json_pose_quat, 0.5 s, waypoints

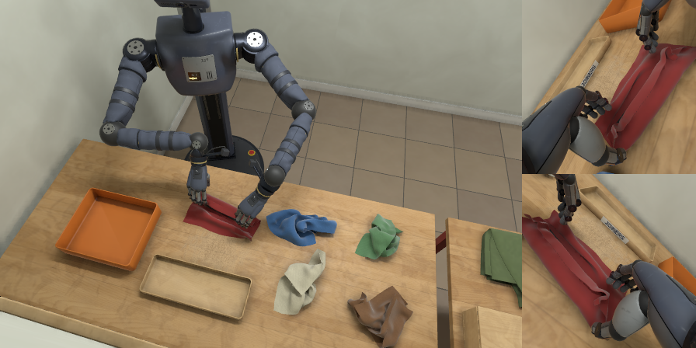R 535 -26 70, 0 2 -100, 98 -22 0, 67, tips 15 6 124, 21 88 125, 4 87 125, -12 88 122, -27 88 109. L 645 134 72, -3 -3 -100, -53 85 -1, 67, tips 15 -6 125, 21 -87 126, 4 -88 125, -13 -88 122, -28 -88 109. Base. Camera 1194 135 1219, -53 5 -85, 11 99 -1
{"right": {"position": [0.535, -0.026, 0.070], "rotation": [0.009, -0.780, -0.626, -0.009], "gripper": 0.067, "thumb": [0.015, 0.006, 0.124], "index": [0.021, 0.088, 0.125], "middle": [0.004, 0.087, 0.125], "ring": [-0.012, 0.088, 0.122], "little": [-0.027, 0.088, 0.109]}, "left": {"position": [0.645, 0.134, 0.072], "rotation": [0.017, 0.274, -0.962, 0.009], "gripper": 0.067, "thumb": [0.015, -0.006, 0.125], "index": [0.021, -0.087, 0.126], "middle": [0.004, -0.088, 0.125], "ring": [-0.013, -0.088, 0.122], "little": [-0.028, -0.088, 0.109]}, "base": [0.000, 0.000, 0.000]}

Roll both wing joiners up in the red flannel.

{"right": {"position": [0.543, -0.015, 0.048], "rotation": [0.043, -0.880, -0.466, -0.086], "thumb": [0.015, 0.005, 0.124], "middle": [0.004, 0.088, 0.125]}, "left": {"position": [0.635, 0.117, 0.048], "rotation": [0.088, 0.448, -0.888, 0.046], "thumb": [0.015, -0.005, 0.125], "little": [-0.028, -0.090, 0.109]}}
